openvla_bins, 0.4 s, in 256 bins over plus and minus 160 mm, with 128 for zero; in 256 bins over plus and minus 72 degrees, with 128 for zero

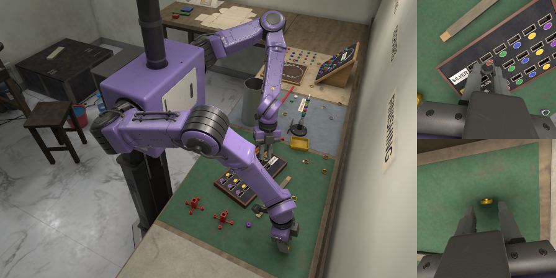R 254 340 908, 25 76 60, -43 65 -63, 38. L 224 65 1093, 4 86 51, -100 6 -3, 20. Base. Camera 930, -1 -71 -70

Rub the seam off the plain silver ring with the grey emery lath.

100 58 145 166 98 114 57 112 156 98 105 127 126 1 128 128 128
